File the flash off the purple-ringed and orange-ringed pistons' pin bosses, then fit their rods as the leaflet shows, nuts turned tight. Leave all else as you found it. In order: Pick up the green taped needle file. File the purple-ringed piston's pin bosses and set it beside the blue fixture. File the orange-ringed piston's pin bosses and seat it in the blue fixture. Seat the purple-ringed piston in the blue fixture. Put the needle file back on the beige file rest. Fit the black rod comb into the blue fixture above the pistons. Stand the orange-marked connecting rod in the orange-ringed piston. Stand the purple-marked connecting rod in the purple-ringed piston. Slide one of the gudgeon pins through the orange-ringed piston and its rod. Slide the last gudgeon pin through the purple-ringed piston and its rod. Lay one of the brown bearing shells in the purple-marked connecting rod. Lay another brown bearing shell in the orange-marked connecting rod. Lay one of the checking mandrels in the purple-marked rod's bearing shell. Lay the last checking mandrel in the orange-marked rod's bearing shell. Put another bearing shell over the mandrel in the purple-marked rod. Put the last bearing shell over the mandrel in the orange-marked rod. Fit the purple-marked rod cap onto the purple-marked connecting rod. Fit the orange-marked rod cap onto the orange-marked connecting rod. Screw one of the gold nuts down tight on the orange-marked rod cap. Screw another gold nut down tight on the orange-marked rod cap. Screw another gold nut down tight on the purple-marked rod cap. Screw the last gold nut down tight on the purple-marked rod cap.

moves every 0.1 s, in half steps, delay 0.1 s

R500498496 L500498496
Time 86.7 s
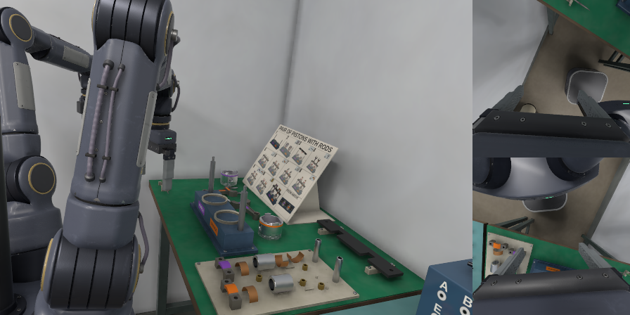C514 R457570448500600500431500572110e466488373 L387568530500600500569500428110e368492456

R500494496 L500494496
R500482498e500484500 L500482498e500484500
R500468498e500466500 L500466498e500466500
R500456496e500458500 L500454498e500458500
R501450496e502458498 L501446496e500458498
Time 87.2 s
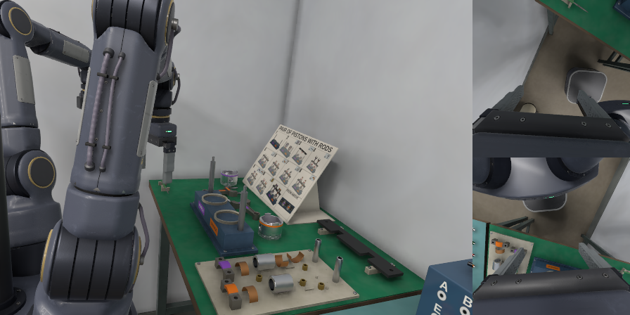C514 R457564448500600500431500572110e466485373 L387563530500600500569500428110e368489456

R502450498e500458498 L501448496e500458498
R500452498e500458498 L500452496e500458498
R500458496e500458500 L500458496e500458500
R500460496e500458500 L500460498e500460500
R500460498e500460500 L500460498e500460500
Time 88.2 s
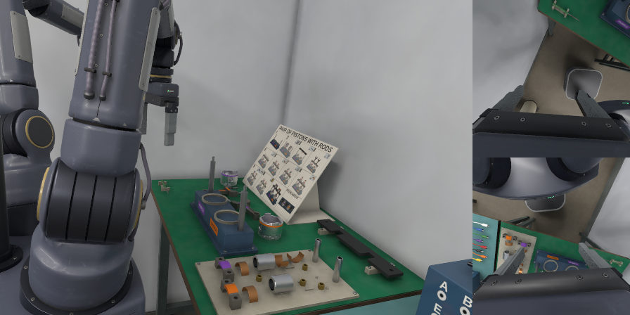C514 R457544448500600500431500572110e466463373 L387542530500600500569500428110e368467456

hold
hold
hold
R511498491500490500500 L505498477
R524498485500476500500 L512500454500502500500
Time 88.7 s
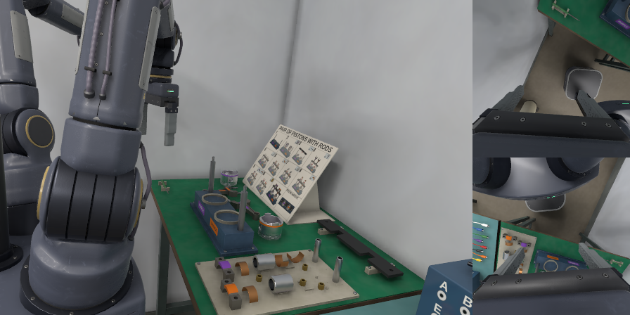C514 R457544448500600500430500572110e466462373 L387542530500600500569500428110e368466456

R537500475500462500500 L521500425500504500500
R547500470500452500500 L524500406500504500500
R554500465500446500500 L527502394500504500500
R556500465500442500500 L529504392500504500500
R558502466500440500500 L529504392500504500500
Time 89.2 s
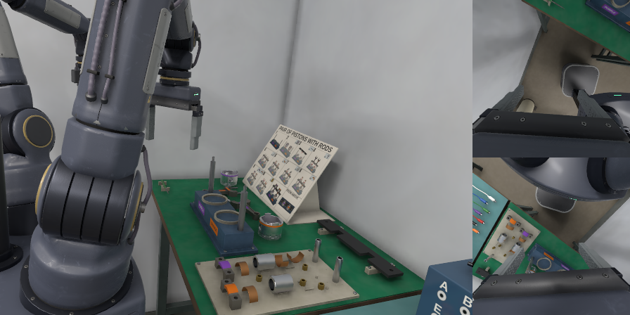C514 R469544441500600500407500537110e472462367 L394543507500600500566500425110e363465440

R558502466500440500500 L529502392500504500500
R556500467500440500500 L529502392498504500500
R552500467500444500500 L527504396498504498500
R541502475500456500500 L520504417498504498500
R530500482500468500500 L516502435
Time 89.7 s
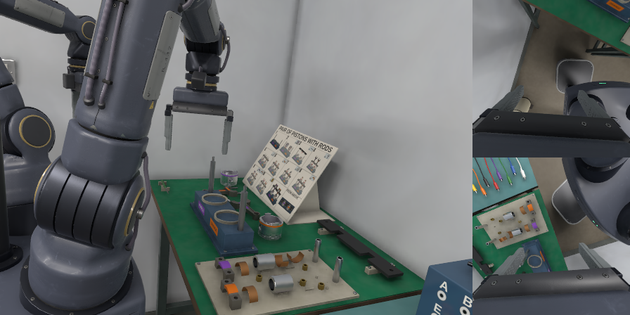C514 R484545433499600500401499484110e477463359 L401545479500600501564501423110e354468421

R521500487500478498500 L512500454498502500500
R517500490500484498500 L510500467
R509498493500490500500 L504500481
hold
hold
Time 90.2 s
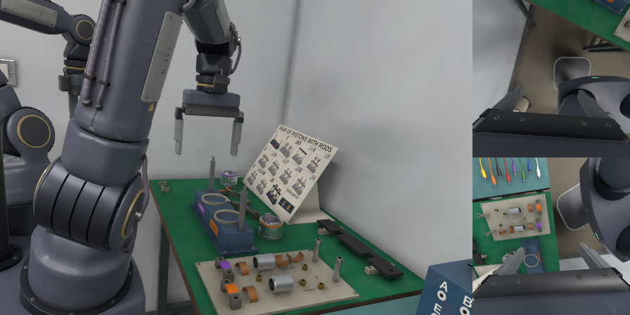C514 R489545430499600500405499468110e478464356 L404545470500600500563500422110e351471415

L500498500
hold
hold
L500498498
hold
L500498498
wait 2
B502502500
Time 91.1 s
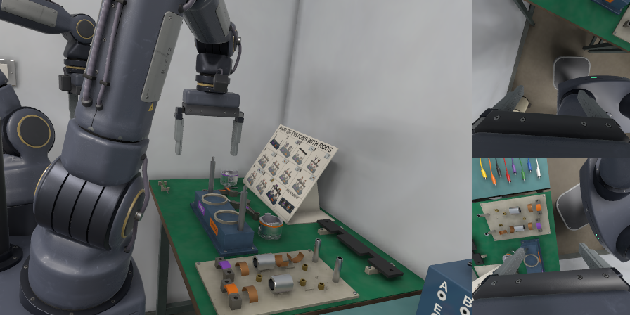C514 R489545430500600500405499468110e478464356 L404545470500600500563500422110e351471415

B509510501
B518520503
B527530505
B533537506
B538542506
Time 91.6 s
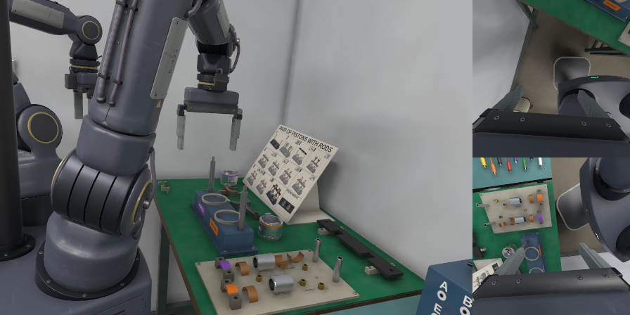C514 R488545444500600500406500467110e478464367 L403544483500600500563500423110e350471425

B540544506
B539543507
B537542507
B532536505
B525527504
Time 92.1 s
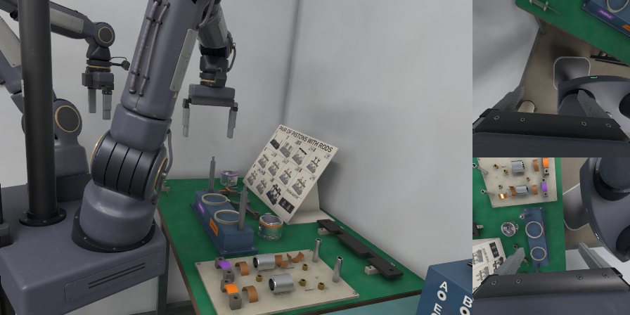C514 R485545478499600499407499464110e478464400 L399545515500600500565500424110e348471455

B516518503
R501498490502500500500 B508509501
hold
hold
R500500500
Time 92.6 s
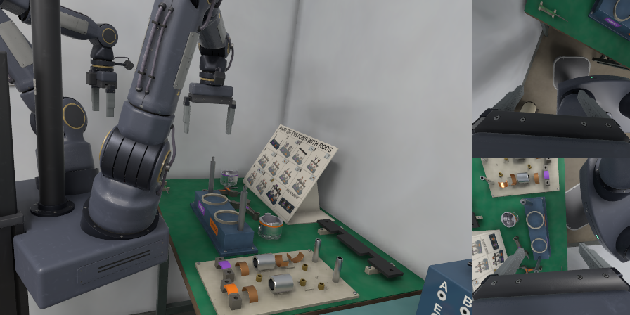C514 R484545486500600500407500464110e477464412 L398545523500600500566500425110e347471466

hold
hold
hold
hold
R492510513500500500460
R482522531500500500460
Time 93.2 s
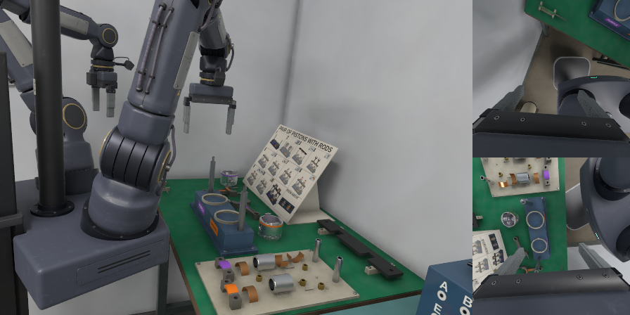C514 R484545487500600500407500464110e477464412 L398545523500600500566500425110e347471466

R475530545500500500460
R474536552500500500460
R466546565502500500460
R459554576502500500460
R458556580500500500463
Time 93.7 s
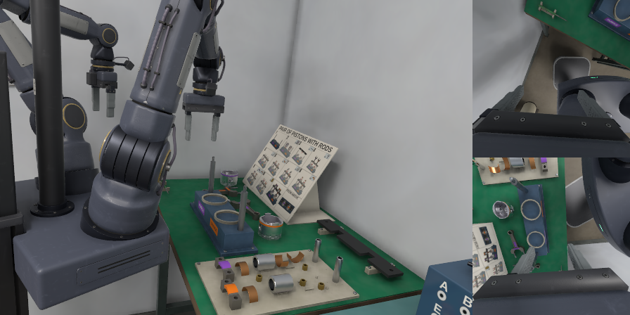C514 R478554499500600500407500464059e476464428 L398545523500600500566500425110e347471466

R458556580
R458556582502500500500
R456558582
R456558580
R458558580
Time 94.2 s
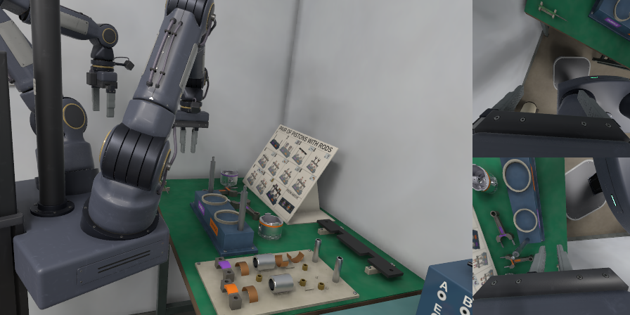C514 R466570522500600499407500464022e471472455 L398545523500600500566500425110e347471466

R458556582
R458556582
R456556582
R456556582
R458556582
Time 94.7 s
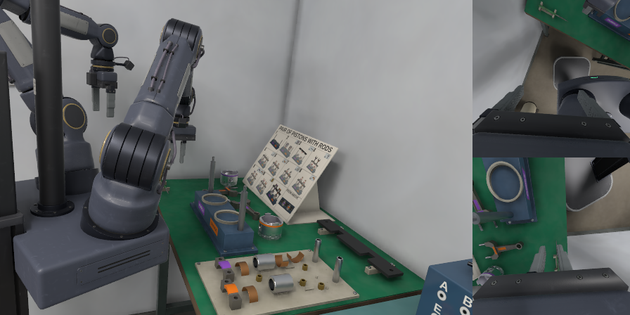C514 R454586544500600499407500464022e464489477 L398545523500600500566500425110e347471466

R460556580
R458558582
R459556578
R469554558
R480548537
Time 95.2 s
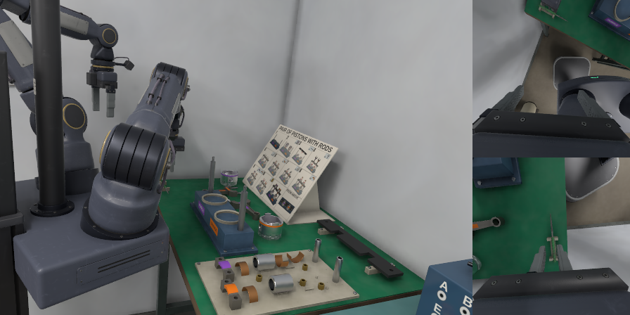C514 R442602567500600499407500464022e454516494 L398545524500600500566500425110e347471466

R492528517
hold
R500498498502498500500
hold
hold
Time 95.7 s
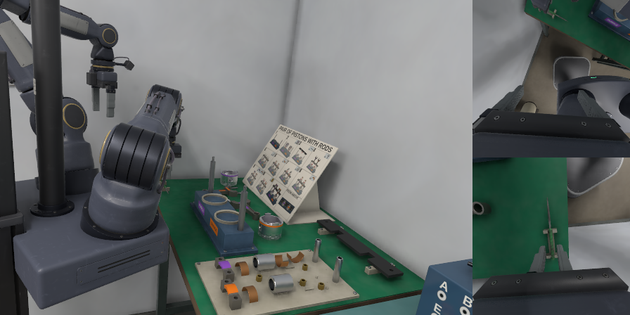C514 R440609572500600500407500463022e451528497 L398545523500600500566500425110e347471466

hold
hold
R500496498
R502496498
hold
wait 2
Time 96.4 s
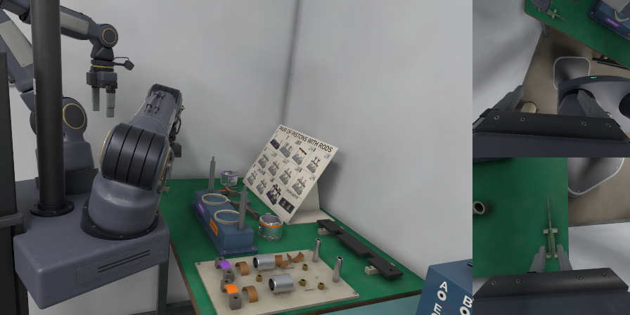C514 R440609572500600500407500463022e451528497 L398545523500600500566500425110e347471466

R498514500
R494530501500502500500
R496534500
R500528498
R501522496
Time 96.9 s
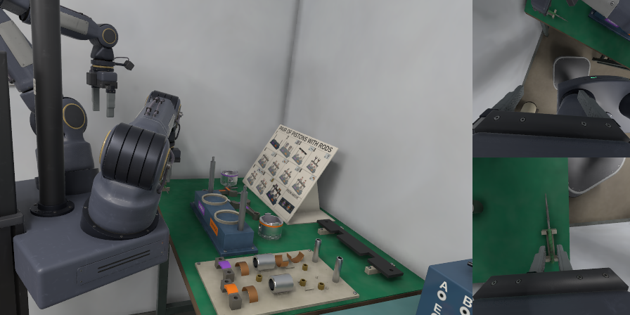C514 R439615573500600500407500464022e450533498 L398545524500600500566500425110e347471466

R500514498
R500508498
R500502498
hold
hold
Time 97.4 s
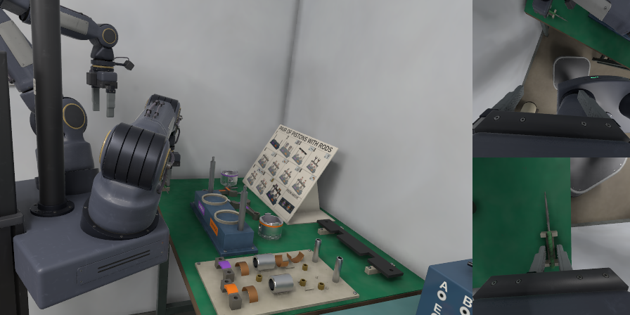C514 R439618572500600500407500464022e450535499 L398545523500600500566500425110e347471466

R500498498502500500478
hold
hold
hold
hold
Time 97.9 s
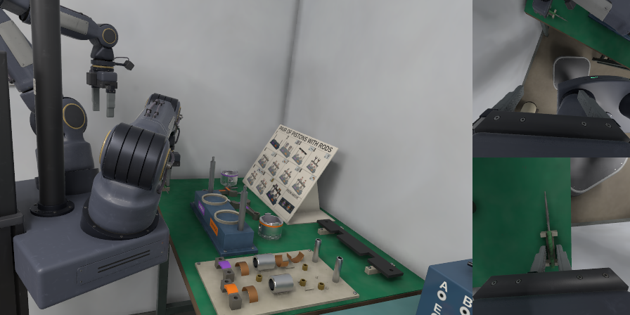C514 R439618573500600501407500464012e450535498 L398545523500600500566500425110e347471466

hold
R501492496
R503466494500502502500
R504438487502508504500
R513432472505520505500
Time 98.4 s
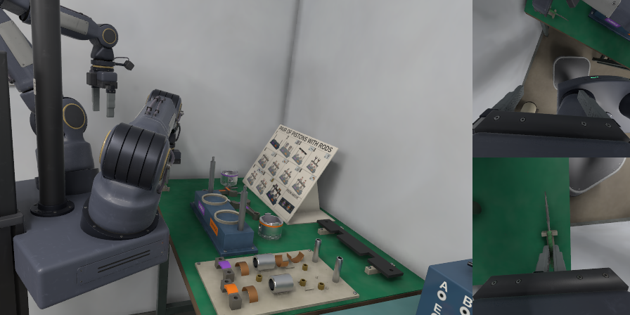C514 R440613572499600501406500465007e451532498 L398545524500600500566500425110e347471466

R521442455507532509500
R527446442510542513500 L508502503500494498481
R532442432512550515500e535380439 L528512517500480496500
R537438423512556519500e533384425 L549524534499466494500
R538438421511556521500e536396419 L567532548499452492500
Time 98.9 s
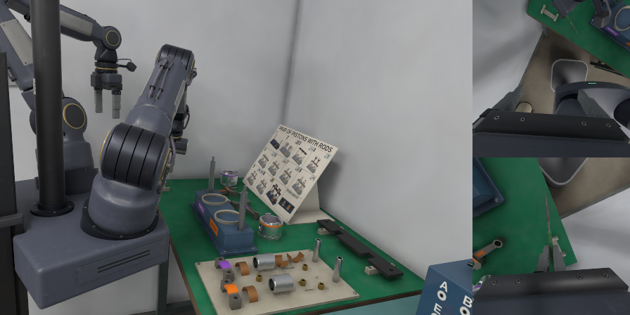C514 R446597558491599513400491501007e459501487 L402547526502600499573498432108e349469469

R538438419509556521500e538410415 L579538555499444488500
R538436419509556521500 L584540560500440486500
R538438419507556525500 L582540560500440488500
R536438421505554528500 L582538558499442488500
R537438423504552530500 L584538558498442486500
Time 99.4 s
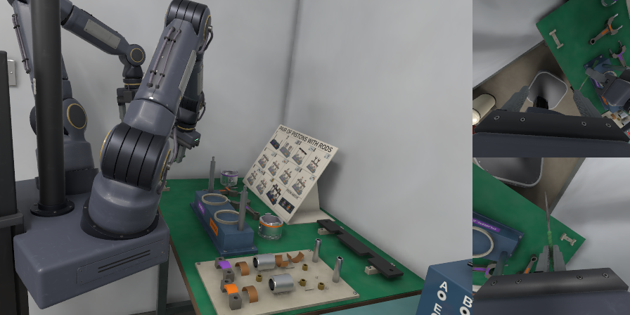C514 R457580537481594530420467550007e470477462 L423558543511599501597489478091e360465496

R537438423504550532500 L582536558496442486500
R538434419504552534500 L584538560494440487500
R536436421502550534500 L584538560492442485500
R537436423501548536500 L582538558492442485500
R537436423499548538500 L582538560490442485500
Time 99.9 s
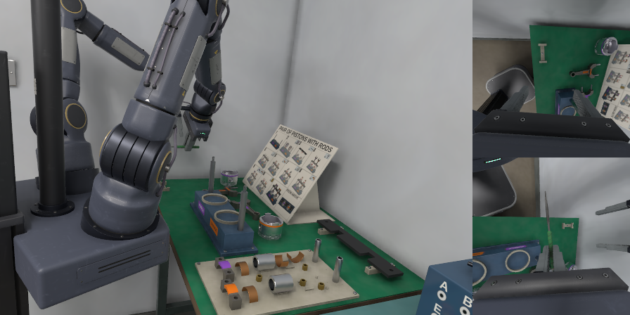C514 R467563516471584545466447577007e479466431 L446568559522597503592478533091e370471524

R537436423499546540500 L582538558490444485500
R536434421499544542500 L582540562488442485500
R538434421497542543500 L582538560488442485500
R538434421496542545500 L582538562486442484500e564548546
R537434423496540545500 L582536560486444484500e562552543
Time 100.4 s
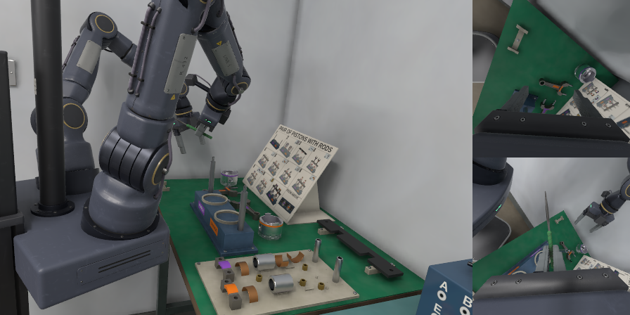C514 R478545496463572559523446581007e478465399 L468580576532595506558475577091e388482541

R537432423496538547500 L582538562484444484500
R537434423494534549500 L580536558482446482500
R538434421492532551500 L582538560480446482500
R539434423492532551500 L582538562480446482500
R539434425492532551500 L582538562482446482500
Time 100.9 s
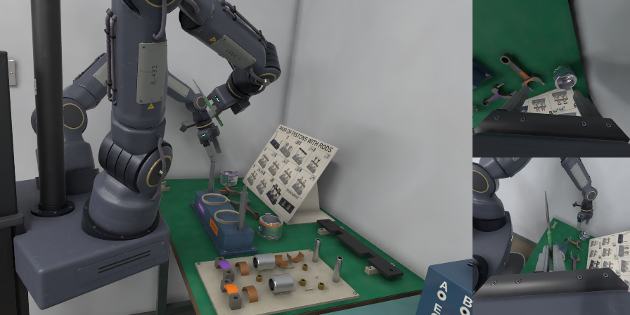C514 R489528475456556570569472567007e467470378 L490590593542590508509487599091e405498551

R534440431494528547500e475510477 L574538557484450484500
R524456449496518535500 L553540540488464487500
R514472468497510521500 L531534524493478491500
R506488485499504508500 L511516511
L500502504
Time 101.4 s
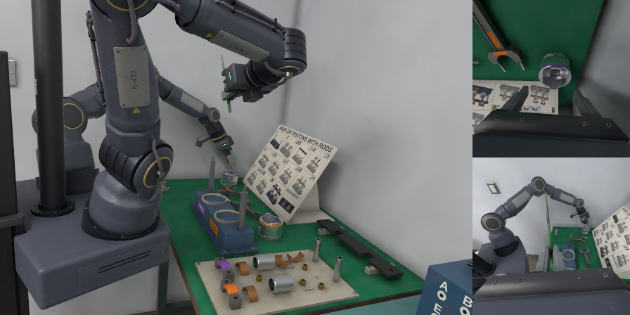C514 R496516461454545577586500552007e460473372 L505601604548587512474501597091e420515555

R498498498500500500500
L500498498
hold
hold
L498498498500498500500
R496500500
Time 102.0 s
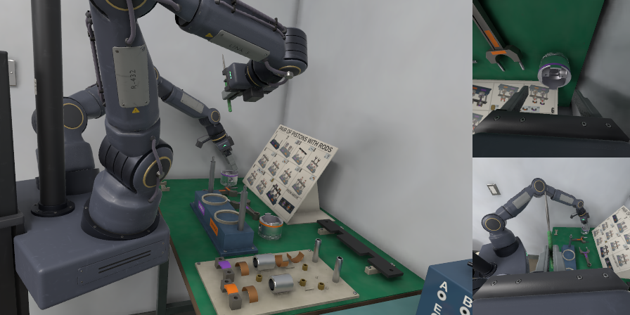C514 R496516461454544577586500552007e460473372 L505601604548587513474500597091e420516555

L498498500500500500500
L498498500
hold
hold
L498518502
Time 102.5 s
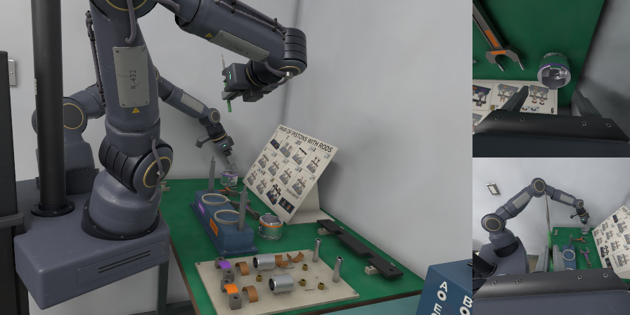C514 R496516461454544577586500552007e460473372 L505601604548587513474500597091e420516555

L497540504502498500500
L494548503
L496544500
L498534500e499530510
L498522500e497522508
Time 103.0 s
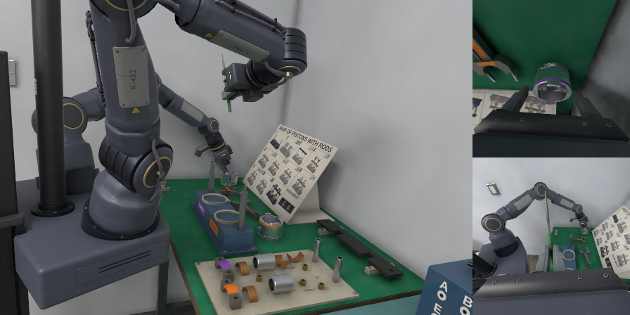C514 R496516461454544577586500552007e460473372 L505612605548587514473500596091e421521556

L498510498e500512504
Le502502500
hold
hold
hold
